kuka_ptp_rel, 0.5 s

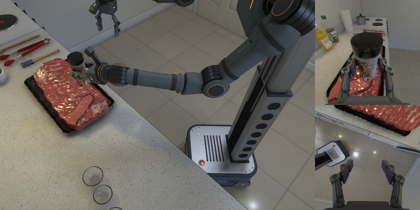R joints 59 -9 49 0 -103 -55, 676 -114 207, 9 9 -99, 88 -47 4, 80. L joints 30 3 71 48 -44 -49, 754 131 197, 80 -48 -35, -52 -86 -1, 50. Torso joints 875. Camera 430 802 817, 2 -63 -78, -100 -2 0

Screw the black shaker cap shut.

R: PTP_REL {A1 1.06, A2 -2.53, A3 -4.01, A4 0.31, A5 4.93, A6 -18.31}
L: PTP_REL {A1 5.36, A2 -5.87, A3 -14.65, A4 10.17, A5 -7.32, A6 -21.04}
L: GRIP(40.1)
